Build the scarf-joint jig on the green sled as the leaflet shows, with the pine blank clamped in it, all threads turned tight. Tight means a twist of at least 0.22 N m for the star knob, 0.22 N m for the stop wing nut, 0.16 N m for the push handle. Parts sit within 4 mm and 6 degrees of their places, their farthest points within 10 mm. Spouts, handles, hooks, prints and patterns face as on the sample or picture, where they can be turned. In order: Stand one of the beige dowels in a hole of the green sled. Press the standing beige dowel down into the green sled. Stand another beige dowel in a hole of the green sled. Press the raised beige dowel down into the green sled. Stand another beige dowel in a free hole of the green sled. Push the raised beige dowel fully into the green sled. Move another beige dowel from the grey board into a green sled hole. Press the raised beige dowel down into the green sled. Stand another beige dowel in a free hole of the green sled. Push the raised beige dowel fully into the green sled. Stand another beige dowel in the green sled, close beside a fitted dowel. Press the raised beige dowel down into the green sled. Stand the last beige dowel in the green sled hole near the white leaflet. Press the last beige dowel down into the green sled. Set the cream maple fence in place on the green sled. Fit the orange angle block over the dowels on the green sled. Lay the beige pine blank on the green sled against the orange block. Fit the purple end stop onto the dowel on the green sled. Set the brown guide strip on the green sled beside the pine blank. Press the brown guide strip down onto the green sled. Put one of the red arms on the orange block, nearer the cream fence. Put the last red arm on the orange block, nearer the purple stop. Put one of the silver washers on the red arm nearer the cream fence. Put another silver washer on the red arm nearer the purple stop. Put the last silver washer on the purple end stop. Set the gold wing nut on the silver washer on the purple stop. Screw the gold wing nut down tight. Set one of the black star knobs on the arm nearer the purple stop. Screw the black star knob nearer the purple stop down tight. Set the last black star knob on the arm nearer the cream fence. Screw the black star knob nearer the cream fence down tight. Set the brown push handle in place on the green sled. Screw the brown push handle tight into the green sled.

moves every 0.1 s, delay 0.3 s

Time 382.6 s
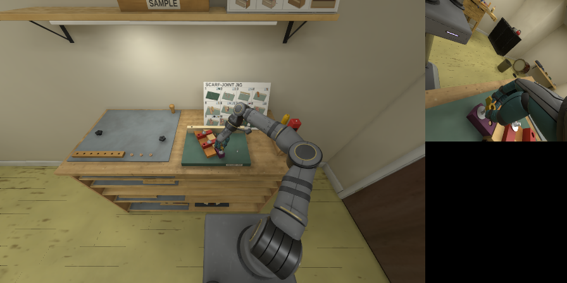C551 R515650362500600500413500451010t513528605i520551605m505550605e574598310 E500549

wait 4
R500503499501500501500
R500505499503500501500
R500507499
R501506500502500501500
R500505500
R500504500
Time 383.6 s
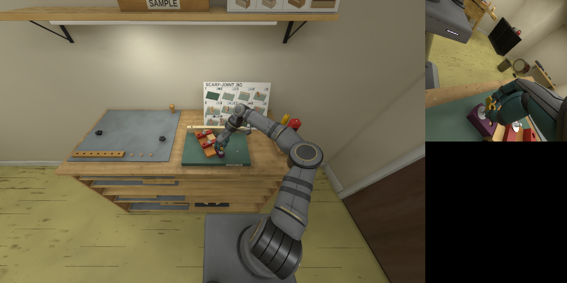C551 R515651362499600501413500451010t513528605i520551605m505550605e575599309 E500549

R500504500
R500504500
hold
R501502500
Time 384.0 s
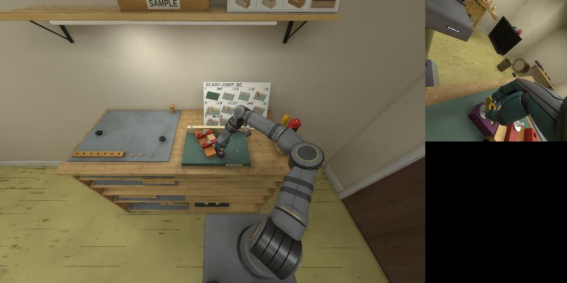C551 R515652362499600502413500451010t513528605i520551605m505550605e576599309 E500549

hold
hold
hold
hold
